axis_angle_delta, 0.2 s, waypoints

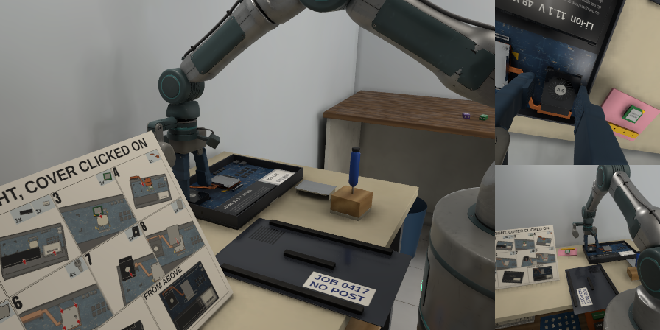R 695 89 43, -1 6 -100, -3 100 6, 67. Base. Camera 54 812 471, 51 -79 -35, -84 -54 -1

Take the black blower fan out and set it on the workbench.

position: 0.0 0.1 -1.2; rotation: 0.75 -0.65 -0.06 0.2
base: 0.0 0.0 0.0
